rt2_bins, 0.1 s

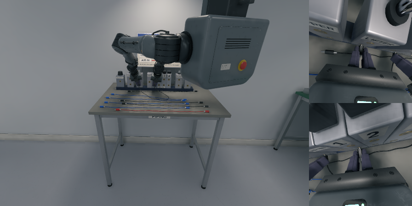R 653 29 71, 52 -3 -85, -40 -89 -21, 13. L 712 162 73, 37 -36 -86, -38 -90 22, 13. Base. Camera -523 539 504, 82 -36 -44, -39 -92 2

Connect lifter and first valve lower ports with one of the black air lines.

0 130 127 129 128 128 128 254 130 128 129 128 128 128 255 128 128 128
